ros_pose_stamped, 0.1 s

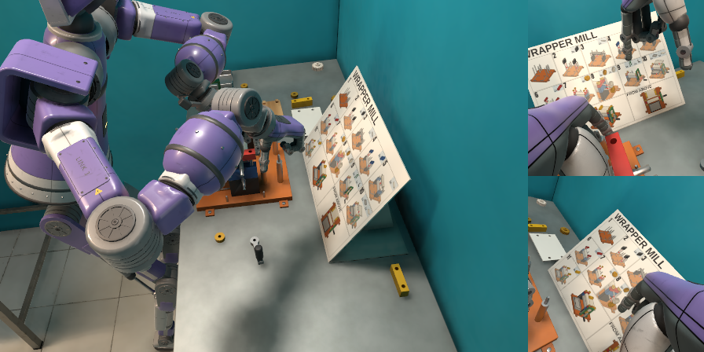R 466 -180 232, 0 0 -100, 86 50 0, 61, tips 15 -6 125, 15 99 126, 6 43 74, -10 40 66. L 365 -74 164, 1 -33 -94, -100 -1 0, 49, tips 15 -4 125, 15 -90 125, 6 -45 63, -10 -43 56. Base. Camera 408 -871 878, 1 70 -71, 99 -9 -7
right_pose: {position: {x: 0.4657, y: -0.1803, z: 0.2324}, orientation: {x: 0.498, y: 0.867, z: 0.002, w: 0.001}}
right_gripper: {position: 0.0615}
right_thumb: {thumb_x: 0.0153, thumb_y: -0.0055, thumb_z: 0.1245}
right_index: {index_x: 0.0151, index_y: 0.0985, index_z: 0.1256}
right_middle: {middle_x: 0.0060, middle_y: 0.0433, middle_z: 0.0743}
right_ring: {ring_x: -0.0102, ring_y: 0.0404, ring_z: 0.0656}
left_pose: {position: {x: 0.3651, y: -0.0744, z: 0.1638}, orientation: {x: 0.701, y: -0.693, z: 0.120, w: 0.117}}
left_gripper: {position: 0.0487}
left_thumb: {thumb_x: 0.0150, thumb_y: -0.0037, thumb_z: 0.1246}
left_index: {index_x: 0.0151, index_y: -0.0903, index_z: 0.1255}
left_middle: {middle_x: 0.0060, middle_y: -0.0446, middle_z: 0.0630}
left_ring: {ring_x: -0.0098, ring_y: -0.0425, ring_z: 0.0560}
base: {forward: 0.0000, left: 0.0000, turn_left: 0.000}

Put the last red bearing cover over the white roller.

right_pose: {position: {x: 0.4657, y: -0.1802, z: 0.2325}, orientation: {x: 0.498, y: 0.867, z: 0.002, w: 0.001}}
right_thumb: {thumb_x: 0.0153, thumb_y: -0.0050, thumb_z: 0.1245}
right_index: {index_x: 0.0151, index_y: 0.0985, index_z: 0.1257}
right_middle: {middle_x: 0.0060, middle_y: 0.0433, middle_z: 0.0744}
right_ring: {ring_x: -0.0102, ring_y: 0.0404, ring_z: 0.0657}
left_pose: {position: {x: 0.3651, y: -0.0744, z: 0.1588}, orientation: {x: 0.700, y: -0.694, z: 0.120, w: 0.117}}
left_gripper: {position: 0.0337}
left_thumb: {thumb_x: 0.0165, thumb_y: -0.0343, thumb_z: 0.1216}
left_index: {index_x: 0.0173, index_y: -0.0595, index_z: 0.1225}
left_middle: {middle_x: 0.0060, middle_y: -0.0442, middle_z: 0.0630}
left_ring: {ring_x: -0.0097, ring_y: -0.0417, ring_z: 0.0565}
base: {forward: 0.0000, left: 0.0001, turn_left: 0.000}
